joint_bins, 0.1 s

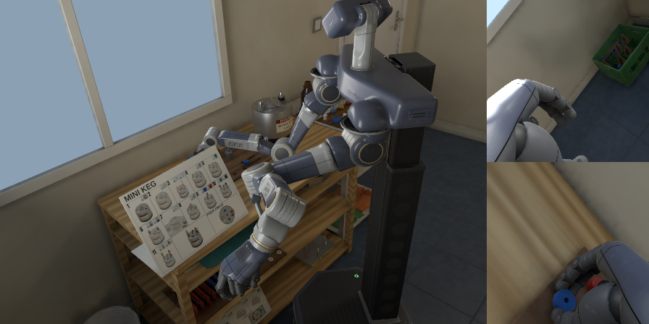R joints 4 38 18 57 -19 -57 14, 637 -363 24, 0 0 -100, 86 -51 0, 19, tips 14 28 125, 24 61 126, 6 64 125, -10 40 62, -21 39 56. L joints 3 73 69 97 -38 -99 -65, 445 502 257, 0 0 -100, -95 -33 0, 45, tips 15 -17 124, 24 -76 126, 7 -77 125, -10 -40 66, -21 -39 60. Torso joints 603. Base. Camera 406 1125 979, 1 -85 -52, -100 4 -8

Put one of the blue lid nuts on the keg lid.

128 128 128 128 128 128 128 12 128 128 128 128 128 128 128 128 128 128 128 127 128 128 128 128 128 128 128 128 128 128 118 128 128 128 128 128 128 128 128 128 128 128 128 128 128 128 128 128 128 128
